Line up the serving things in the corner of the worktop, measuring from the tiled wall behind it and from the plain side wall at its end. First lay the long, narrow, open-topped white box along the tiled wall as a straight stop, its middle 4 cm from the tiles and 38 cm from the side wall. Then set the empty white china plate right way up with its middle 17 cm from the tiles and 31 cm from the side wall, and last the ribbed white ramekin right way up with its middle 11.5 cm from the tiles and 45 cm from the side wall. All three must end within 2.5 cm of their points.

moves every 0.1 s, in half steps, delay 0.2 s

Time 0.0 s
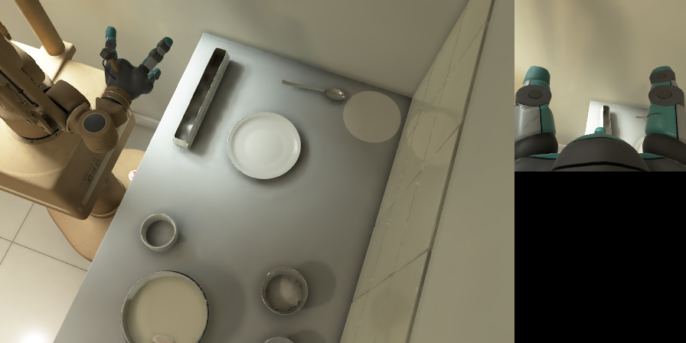C570 R438750413534507594588534465133t500420620i570540620m430540620e368671398

hold
R507504504492500500500t500504500i497498500m503498500
R519512510477502499500t500507500i494496500m506496500
R524518513467502498500t500510500i491495500m509495500
R524520515463502499500t500511499i491495499m509495499
R526522512461502499500t500511499i491495499m509495499
R524524513461502499500t500508500
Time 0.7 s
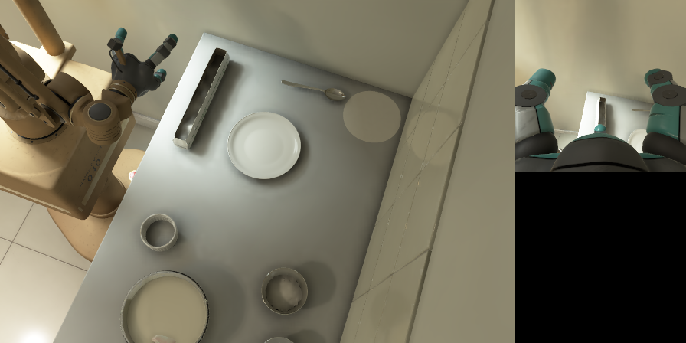C570 R442753416535523591588526460123t500428620i562536620m438536620e363670402

R524524513461502499500t500506501i493496501m507496501
R524526513461502499500t500502500i499500500m501500500
R521528511461502499500t500502500i498499500m502499500
R521528511462504497500t500506500i493496500m507496500
R519528510462504497500t500501500i499500500m501500500
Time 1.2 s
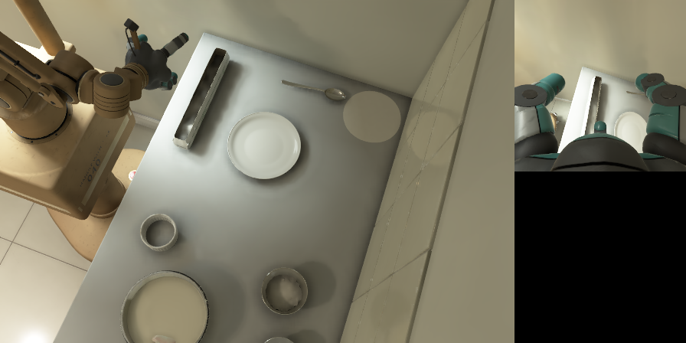C570 R449760419536553577587510452103t500438620i554531620m446531620e352670407

R519528510461502499500t500503500i496498500m504498500
R519530510461502499500t500498500i502501500m498501500
R519532510463502499500
R516532508463502499500
R514532509463502499500
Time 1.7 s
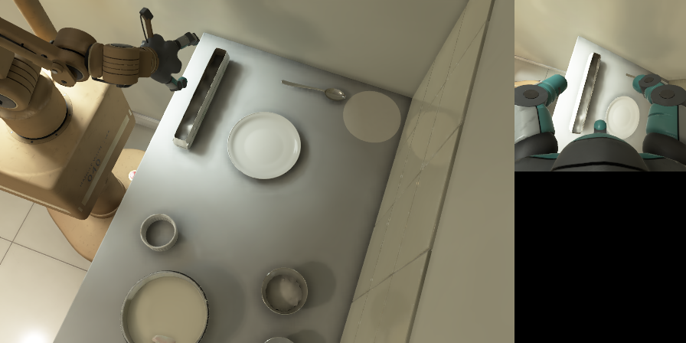C570 R454767421538574556587493451096t500441620i550529620m450529620e347671406

R514532509463502499500
R513532509461502499500
R514532509463502499500
R513534509463502499500
R512534507463502499500
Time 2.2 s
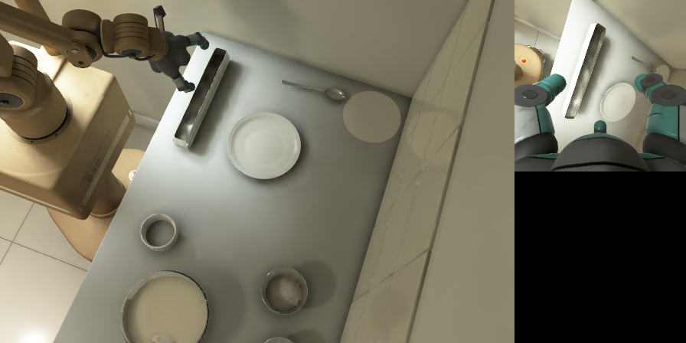C570 R458777424539589524586474456100t500440620i552530620m448530620e351670403

R512534507463502499500
R512536507463502499500
R510536506465502500500
R510536506475502500500
R510538506
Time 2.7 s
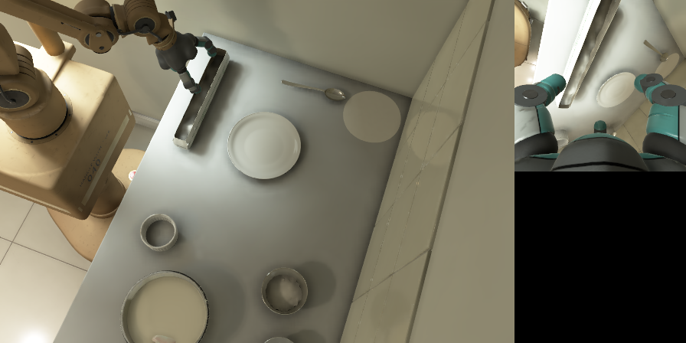C570 R462786426541591495585460465100t500440620i552530620m448530620e365670406

R507530504
hold
hold
hold
hold
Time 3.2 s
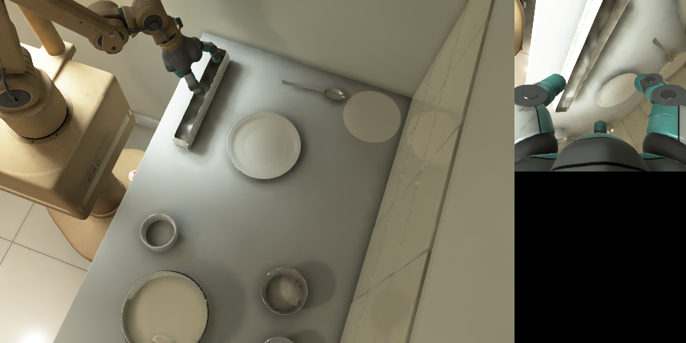C570 R464793427541590485584456469100t500440620i552530620m448530620e378672411

R500502500
R500512500e500512500
R500528500e498528500
R500540500e500540500
R500540500e498542499
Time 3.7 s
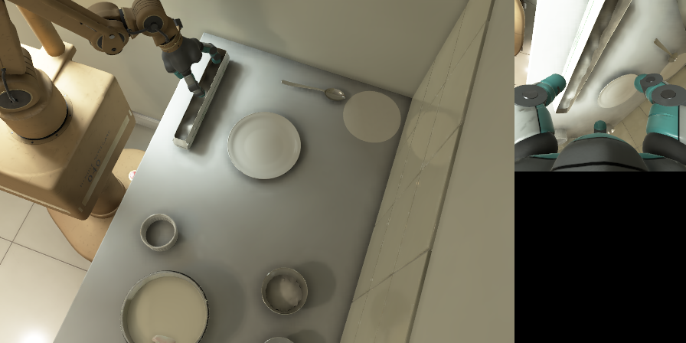C570 R464795427541590485584456468100t500440620i552530620m448530620e378673411

R500532500e493538498
R500518498e493522498
hold
hold
hold
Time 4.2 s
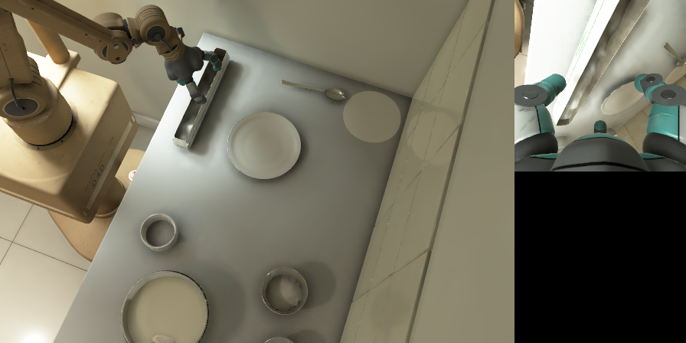C570 R464803427541590485584456468100t500440620i552530620m448530620e378682411

hold
R507516496
R514536490
R515548492
R507550496
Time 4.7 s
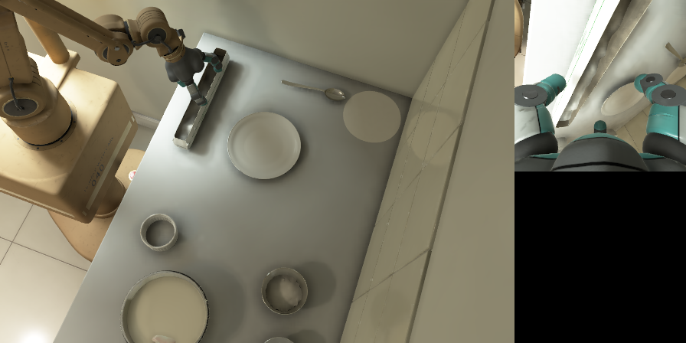C570 R465806426541590485584456468100t500440620i552530620m448530620e380683411

R500544498
R498534500
R500518500
hold
hold
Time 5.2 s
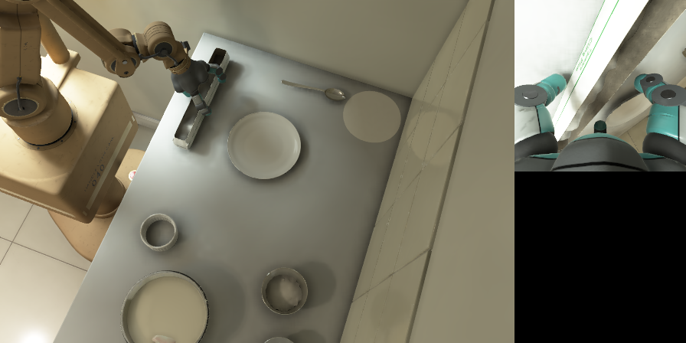C570 R466817425541590485584456469100t500440620i552530620m448530620e395688416

hold
R498502500t500503500i498499500m502499500
Rt500506500i495497500m505497500
R500502500t500509500i492495500m508495500
R500504500t500511500i490494500m510494500
Rt500512500i490494500m510494500
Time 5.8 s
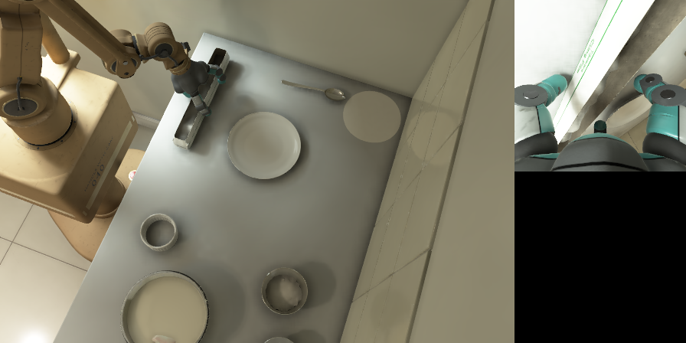C570 R466818425541590485584456468098t500441620i552530620m448530620e396689417

R498502500t500512500i490494500m510494500
Rt500498500i490494500m510494500
R500502498i489494499m511494499
Rt500501499i492496499m507496499
R500500500t500513497i493496496m507496496
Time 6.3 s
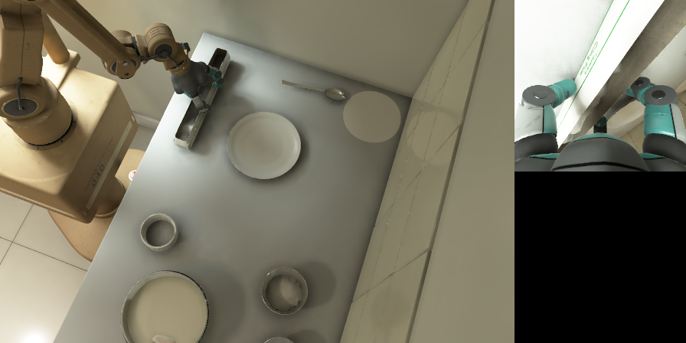C570 R466818425541590485584456468072t500454620i540523620m460523620e397689417

Rt500521494i487492492m514492492
Rt500524492i482489489m519489489
hold
Rt500523492i486492493
hold
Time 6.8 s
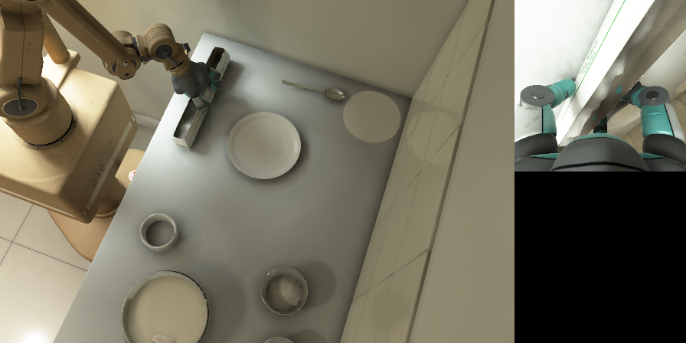C570 R466819425541590485584456468055t500453620i529517616m471517617e397689417

Rm513493493
hold
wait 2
R498482500
R500464500
R501446498
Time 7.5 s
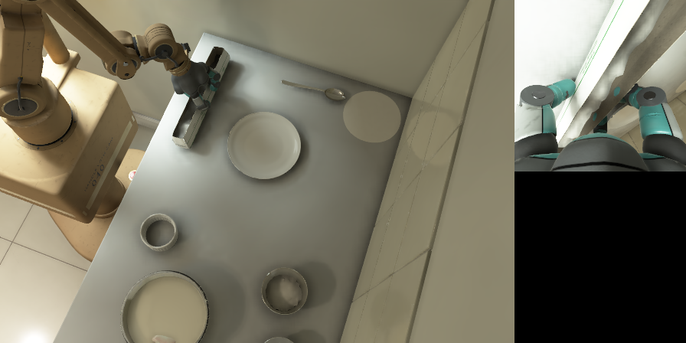C570 R466818425541590485584456468053t500453620i527516616m473516616e397689417

R507434494
R509438496
R509452496
R506474499
R502490500
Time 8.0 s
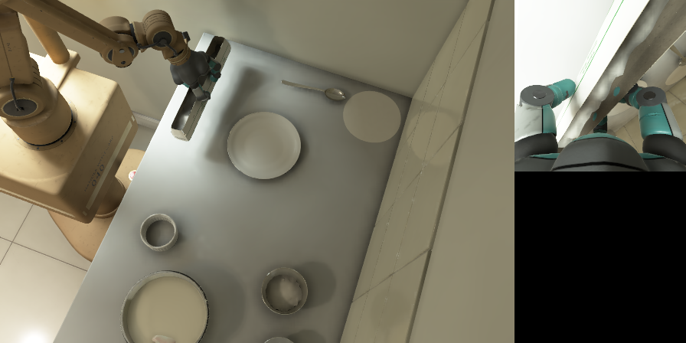C570 R467804425541590485584457468053t500453620i527516616m473516616e382683412

hold
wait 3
R500500500
hold
hold
hold
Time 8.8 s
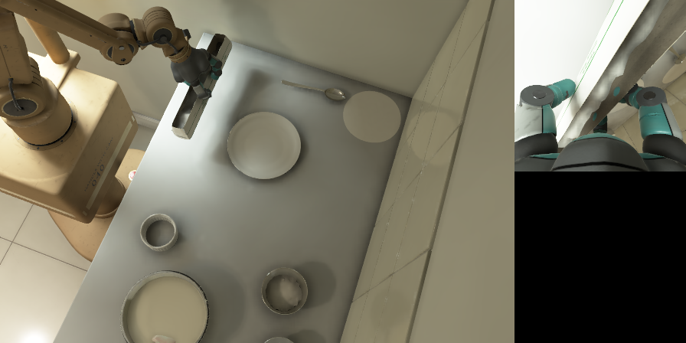C570 R468802424541590485584456468053t500453620i527516616m473516616e379682410

R515494486
R536490471
R559486453
R575484443
R583486435
R586490432
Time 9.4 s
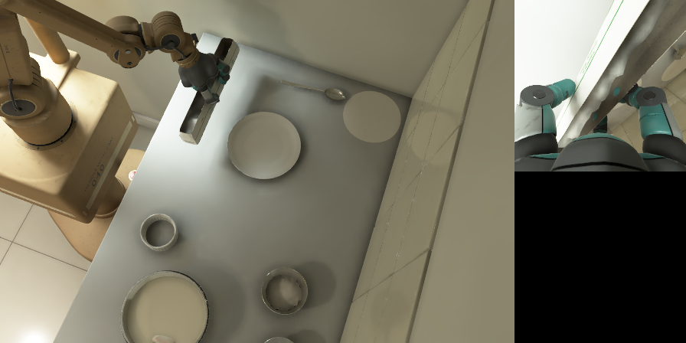C570 R473801420541590485584456468053t500453620i527516616m473516616e382683409

R586492432
R588496431
R588498429
R586498430
R586498432
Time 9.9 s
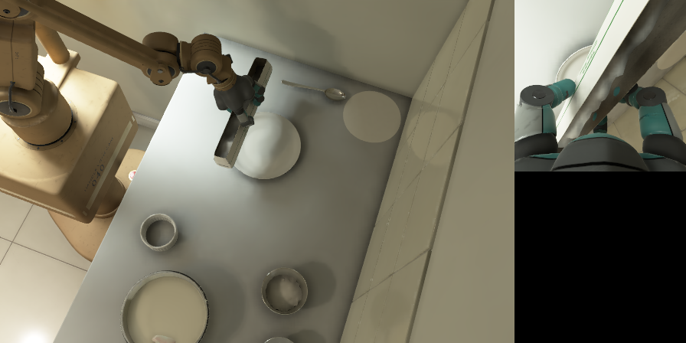C570 R498799401541590485584457468053t500453620i527516616m473516616e395687406

R586498432
R588498431
R588498431
R588498431
R586498432
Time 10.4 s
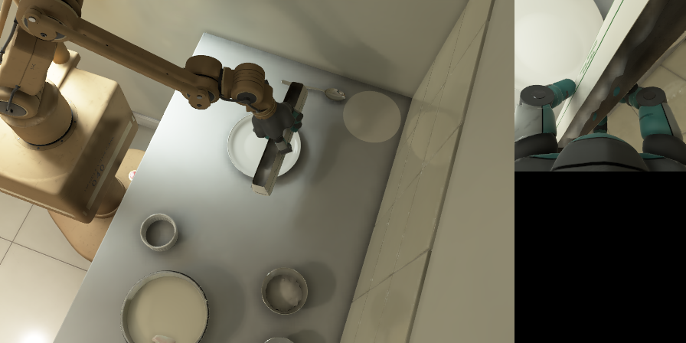C570 R521799383541590485584457468052t500453620i527516616m473516616e410696399

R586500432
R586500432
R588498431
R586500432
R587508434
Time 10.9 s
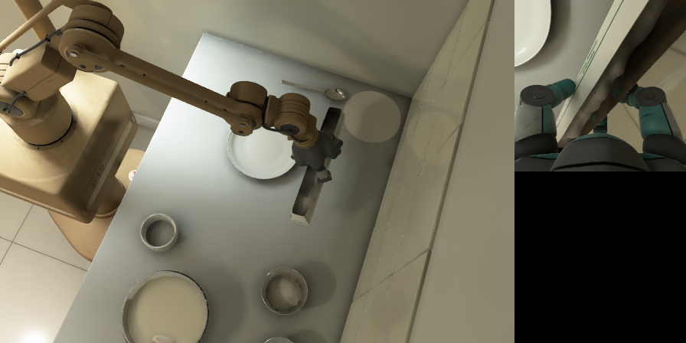C570 R545799364541590485585457468052t500453620i527516616m473516616e426710391

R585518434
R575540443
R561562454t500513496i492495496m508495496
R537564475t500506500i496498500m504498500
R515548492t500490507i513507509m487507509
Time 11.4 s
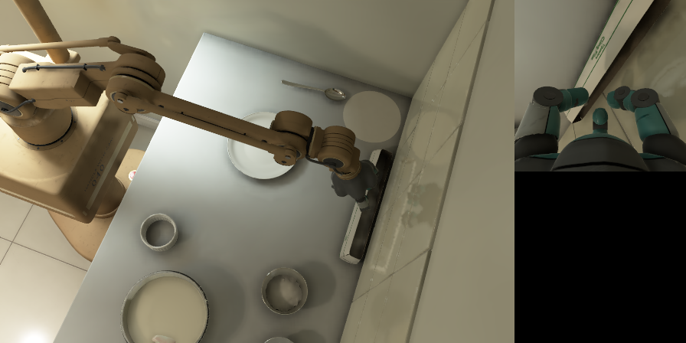C570 R567804347540590485585457468023t500474613i517510611m483510611e441737383

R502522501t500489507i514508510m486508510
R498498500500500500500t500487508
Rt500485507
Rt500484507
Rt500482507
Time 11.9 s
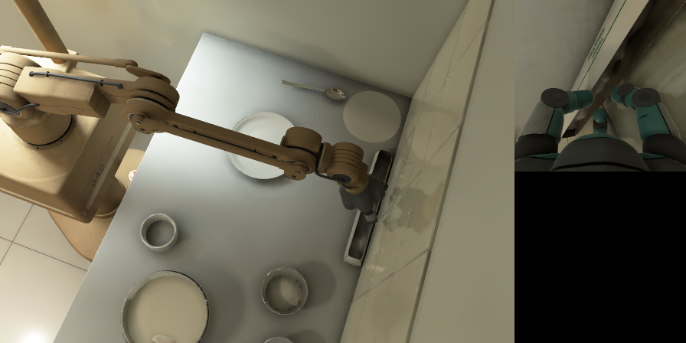C570 R571812344541590485584457468033t500478614i525515619m475514618e445751381

Rt500481507m499501500
Rt500481507
Rt500480507
Rt500480507
Rt500479506
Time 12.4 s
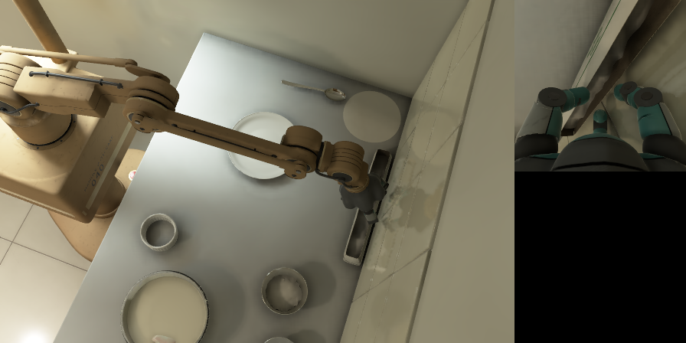C570 R571811344540590485585457468041t500473617i528516620m472516620e445750381

Rt500479506
Rt500479505
Rt500487503
Rt500508498
Rt500514496
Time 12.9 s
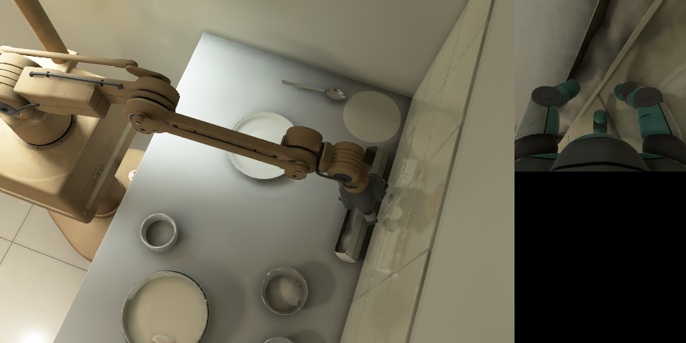C570 R571813343540591485585458468053t500455623i528516620m472516620e445752380

Rt500514496
hold
hold
hold
hold
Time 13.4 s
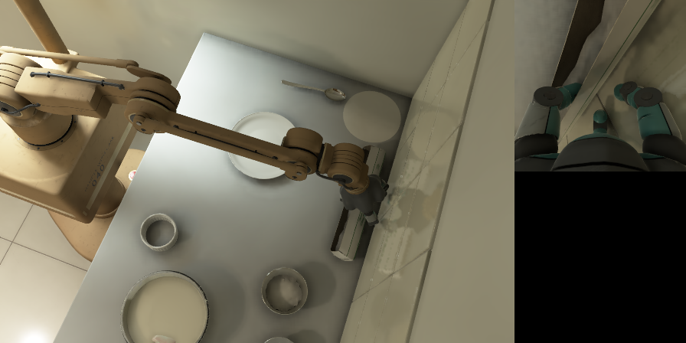C570 R572813343541590485584457468045t500466620i528516620m472516620e445751380

hold
R502496500
R504492499
R504492499
R504492499
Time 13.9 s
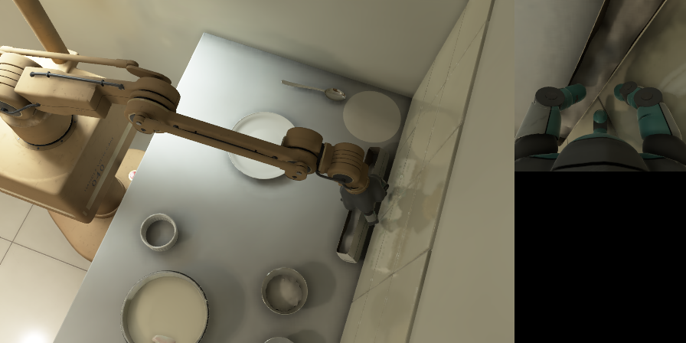C570 R572813343541590485584457468044t500467619i528516620m472516620e445751380

R503492497t500499501
R501492498
R502490500
R502488500
R500488500
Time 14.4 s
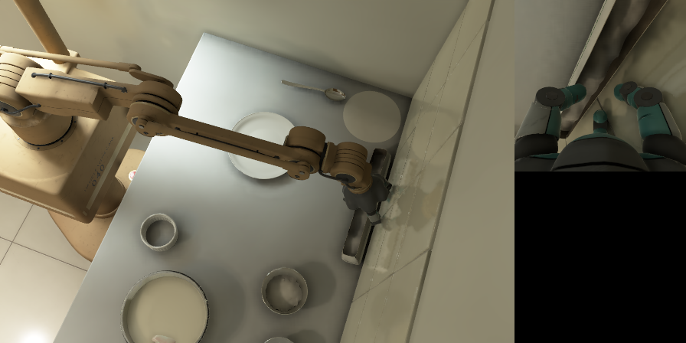C570 R573811343541590485584457468044t500468620i528516620m472516620e446754380

R498484500t500499500
R496474501
R495468503
R491466504
R489468505t500501500
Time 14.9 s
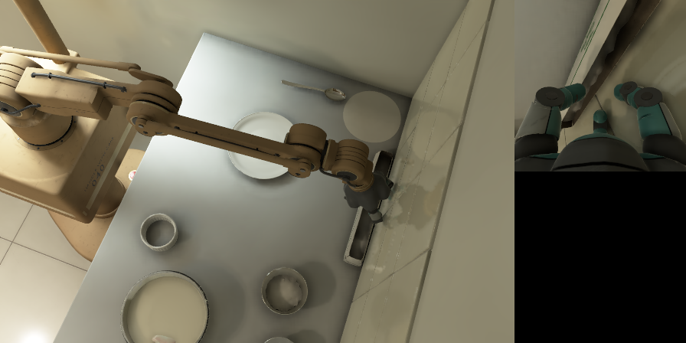C570 R573807343541590485584457468045t500467620i528516620m472516620e446753380

R492478502
hold
hold
hold
R480498513t500499500i501501500m499501500
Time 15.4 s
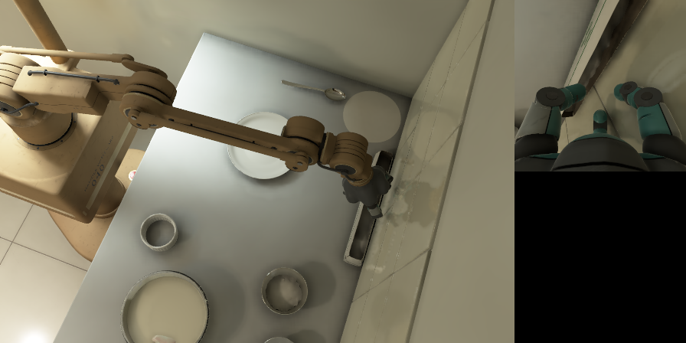C570 R571800344541590485584457468044t500467620i528516620m472516620e444746381

R461498526500502500500t500495500i504502500m496502500
R440496539503510497500t500492500i507504500m493504500
R431496546509520496500t500489500i509505500m491505500
R425496547513526495500t500489500i511506500m490506500
R425496547513528495500t500488500i511506500m489506500
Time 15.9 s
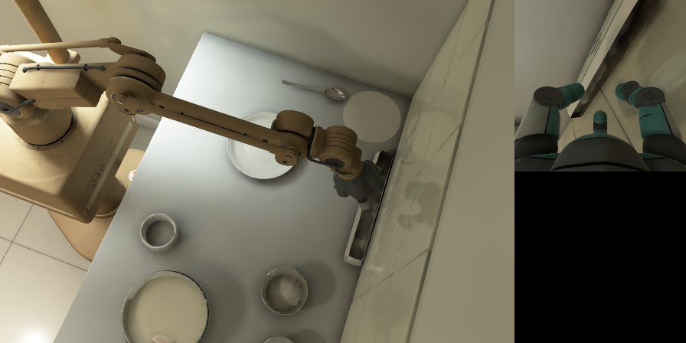C570 R566800347541590485584456467048t500465620i530517620m470517620e439731384

R425496549513530495500t500488500i511507500m489507500
R427496548514530497500t500488500i511507500m489507500
R427496548514530497500t500488500i512507500m489507500
R427496548513530495500t500488500i512507500m489507500
R427496548513530495500t500488499i511507499m489507499
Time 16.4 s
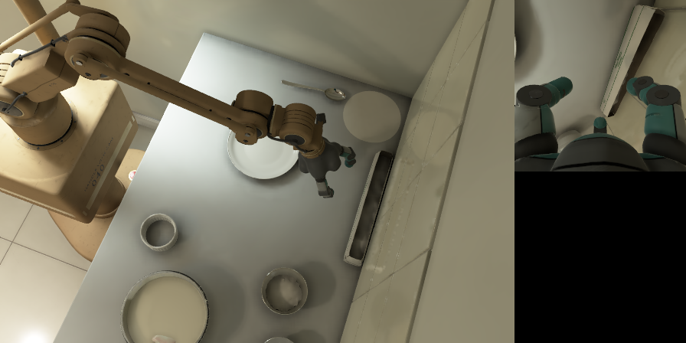C570 R544800361543589484568457441084t500446620i545526620m455526620e425709390

R427496546513530495500t500488499i511506499m489506499
R427498548513530495500t500488499i511506499m489506499
R427498548513528495500t500489500i511506500m489506500
R427498548513528495500t500493501i506504501m493504501
R427498548513530495500i505503500m495503500
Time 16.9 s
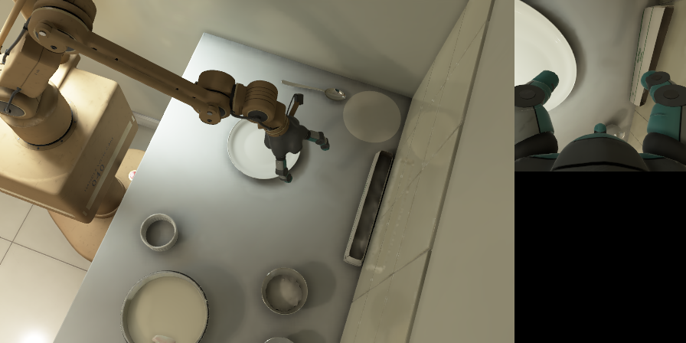C570 R525799374543589483546462420121t500429620i561535620m439535619e412697396

R427502548512530497500t500497500
R427506546512528497500
R431512546513526495500
R436518542511526495500
R443530538509520496500
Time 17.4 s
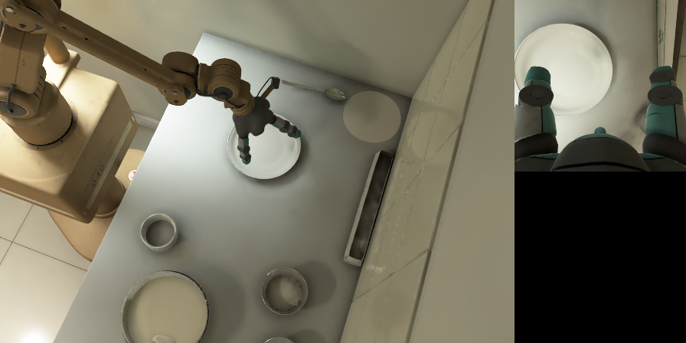C570 R505799387543588481521470407133t500420620i570540619m431540619e400689402

R450542533506512499500
R461542524502506500500
R472534519
R484520510
hold
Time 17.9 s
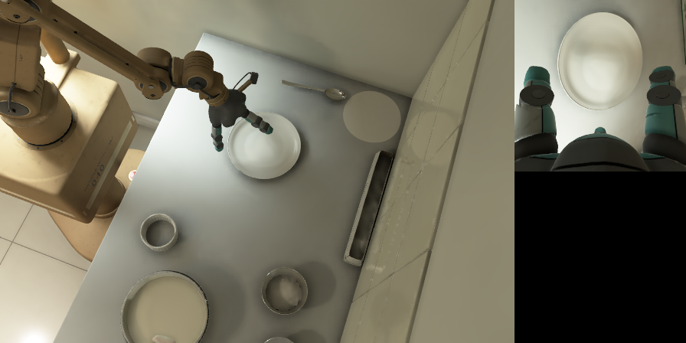C570 R492807396543588481506476403133t500419620i570540620m431540619e398688405

R500500500502500501500
hold
hold
R501516498
R501532498
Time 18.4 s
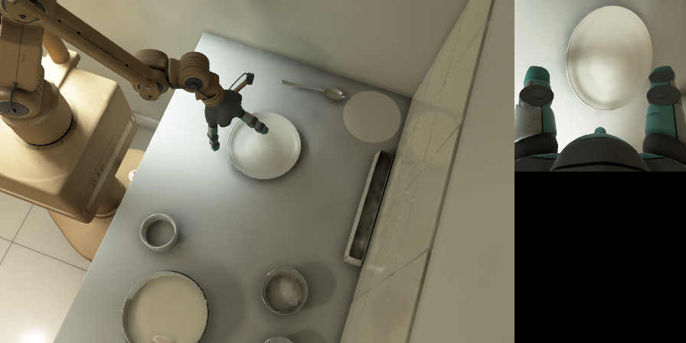C570 R489810398543588481505477403133t500419620i570540620m431540619e399689406

R507538496
R511534495
R517524492
R522512489
R528502487
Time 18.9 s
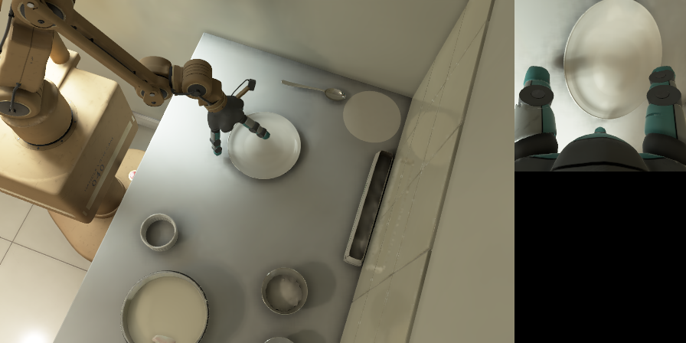C570 R490817397543588481505477403133t500419620i570540620m431540619e407693406

R530498487
R536498485498500499500
R545498481t500501500
R556500474499500496500
R565500470499500496500
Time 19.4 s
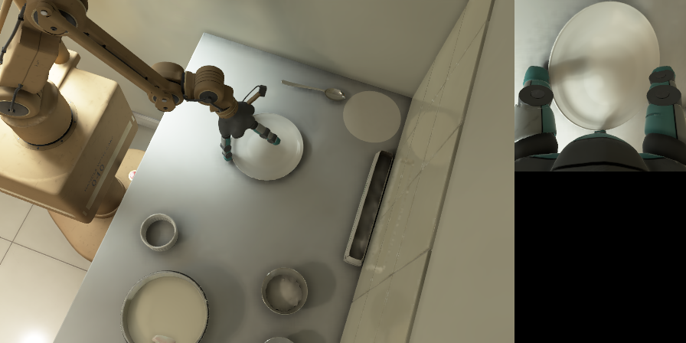C570 R497819394543588481505477403133t500419619i570540620m430540619e411696404

R567498469499500496500
R567498471499500496500
R567498469499500496500
R567498469497500497500m500500501
R563498472497500497500
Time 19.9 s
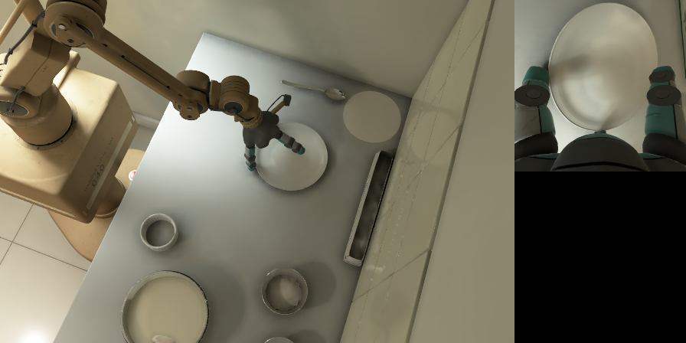C570 R513819387545587480505475403133t500420619i570540620m430540619e419702401

R558498476499500496500
R545498481499500496500
R533498484m502499501
R526498488499498496500
R520500489
